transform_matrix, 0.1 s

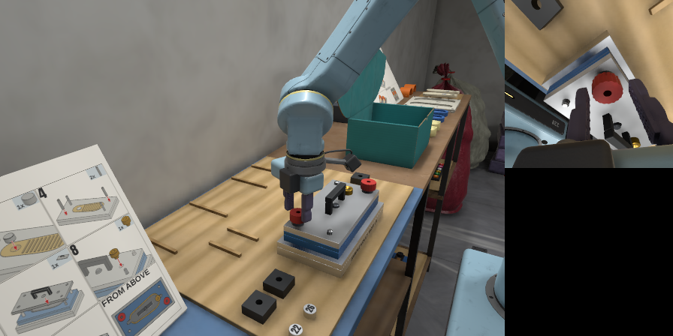R 433 90 105, -1 0 -100, 91 -41 -1, 41. Camera 194 570 432, 54 -74 -40, -82 -57 -5
matrix: 0.414 0.910 -0.005 0.433 0.910 -0.414 0.001 0.090 -0.001 -0.005 -1.000 0.105; gripper: 0.041

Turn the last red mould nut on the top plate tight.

matrix: -0.048 0.999 -0.004 0.432 0.999 0.048 -0.002 0.081 -0.001 -0.004 -1.000 0.105; gripper: 0.042
